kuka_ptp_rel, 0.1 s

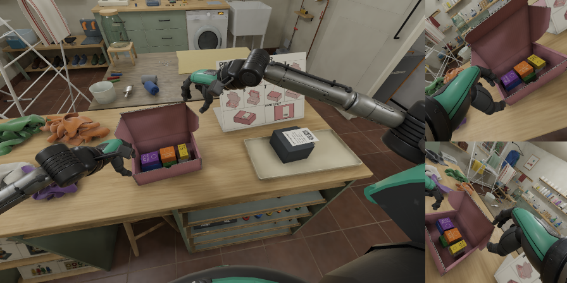R joints 59 58 -59 112 61 -44 22, 538 -126 253, 25 23 -94, 80 50 33, 47, tips 15 16 124, 24 78 125, 6 78 125, -10 40 66, -21 39 60. L joints 46 53 -65 119 30 -59 63, 473 107 123, 8 -17 -98, -99 13 -11, 47, tips 15 -16 124, 23 -77 125, 6 -77 126, -10 -41 66, -21 -39 59. Torso joints 365. Base. Head -19 46. Camera 88 -27 573, 64 -22 -73, -32 -95 1

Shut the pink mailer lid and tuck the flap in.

R: PTP_REL {A1 0.50, A2 -0.63, A3 0.19, A4 -3.39, A5 5.97, A6 -0.53, A7 -6.34}
R: GRIP(47.1)
L: PTP_REL {A1 2.23, A2 2.10, A3 0.48, A4 -2.45, A5 9.30, A6 3.45, A7 -9.79}
L: GRIP(46.8)
